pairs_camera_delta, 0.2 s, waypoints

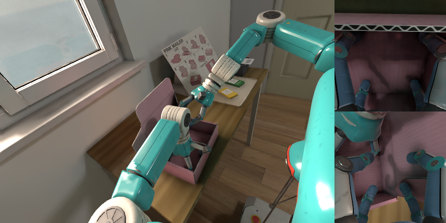R 73 20 600, -56 76 32, -31 -56 77, 57, tips 0 -40 124, 40 0 123, 0 31 122, -39 0 123. L 68 181 597, 20 76 62, 25 57 -78, 106, tips 0 60 123, 59 0 123, 0 -60 123, -60 0 123. Base. Camera 1273, -20 -76 -61

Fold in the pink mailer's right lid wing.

R: position x=+23 y=-9 z=+6 rotation rx=-1.3 ry=-3.2 rz=-2.9 grip=+7 thumb thumb_x=+0 thumb_y=+0 thumb_z=+0 index index_x=+0 index_y=+0 index_z=+0 middle middle_x=+0 middle_y=+8 middle_z=+2 ring ring_x=+0 ring_y=+0 ring_z=+0 | L: position x=+5 y=+15 z=+10 rotation rx=-0.6 ry=+0.2 rz=+0.0 grip=-1 thumb thumb_x=+0 thumb_y=-1 thumb_z=+1 index index_x=+5 index_y=+0 index_z=+0 middle middle_x=+0 middle_y=+1 middle_z=+0 ring ring_x=+6 ring_y=+0 ring_z=+2 | base forward=+0 left=+0 turn_left=+0.0
